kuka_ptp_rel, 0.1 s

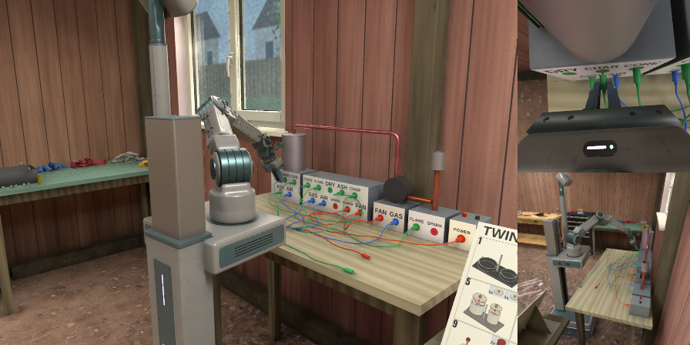R joints -62 62 -49 80 40 31 18, 676 327 113, 51 -7 -86, -12 -99 1, 12. Torso joints 569. Base. Camera -765 -890 522, 71 67 -19, 68 -73 -2

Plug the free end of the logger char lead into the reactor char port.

PTP_REL {A1 0.25, A2 0.50, A3 -0.18, A4 -0.67, A5 -0.09, A6 -0.31, A7 0.17}
GRIP(7.9)
